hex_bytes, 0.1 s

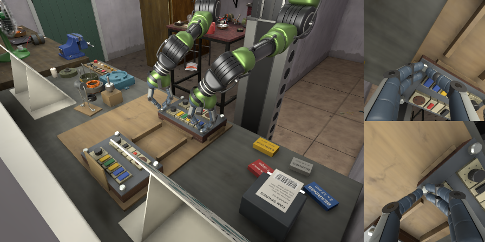R -97 483 781, 1 100 1, 99 -1 15, 4, tips 0 -11 146, 12 10 146, -12 10 146. L 59 483 631, 1 100 1, -95 1 30, 4, tips 0 11 146, 12 -10 146, -12 -11 146. Base. Camera 558, -2 59 81, 100 3 0

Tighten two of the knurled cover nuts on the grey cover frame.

7FD7FE8068028095CEF7C8008008008008008008008008008077FF80A7FC7F65C3F6A800800800800800800800800800800800800
